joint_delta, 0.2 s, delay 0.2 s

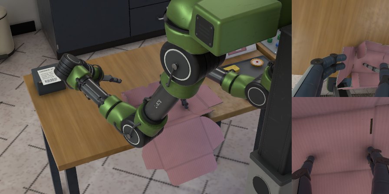R joints -16 16 75 38 -78 107, 548 -15 816, 0 0 -100, -8 -100 0, 126, tips 0 -75 145, 12 74 146, -12 74 146. L joints 17 22 85 55 -103 87, 620 261 949, 22 -20 -95, 4 -98 22, 77, tips 0 99 130, 12 5 136, -12 5 136. Torso joints 676. Base. Camera -666 764 2009, 69 -38 -62, -49 -87 -1

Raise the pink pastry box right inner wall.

R501495537499475520498t500502501i500494503m500494502 L479497529475474521531t500471515i500430510m500430510 B500500500
